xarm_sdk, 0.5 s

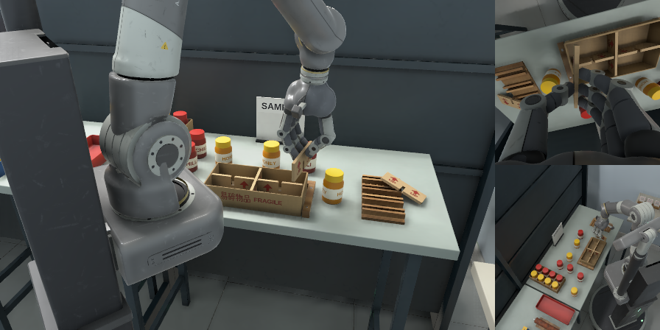R 468 63 156, 3 12 -99, -45 89 9, 2, tips 0 -16 175, 30 8 178, 0 9 178, -30 10 178. Camera -133 -603 591, 48 74 -48, 83 -55 -1
arm.set_servo_cartesian([467.9, 63.3, 156.4, 174.7, 4.4, -153.3])
arm.set_gripper_position(11)
arm.move_thumb(0.0, -16.1, 175.4)
arm.move_index(30.3, 8.4, 177.9)
arm.move_middle(0.0, 9.1, 178.2)
arm.move_ring(-30.3, 10.3, 177.5)

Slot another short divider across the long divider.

arm.set_servo_cartesian([434.3, 108.0, 129.3, 174.3, 4.9, -137.1])
arm.set_gripper_position(0)
arm.move_thumb(0.0, -5.5, 170.4)
arm.move_index(30.3, 1.7, 175.0)
arm.move_middle(0.0, 2.6, 175.8)
arm.move_ring(-30.3, 5.5, 175.5)
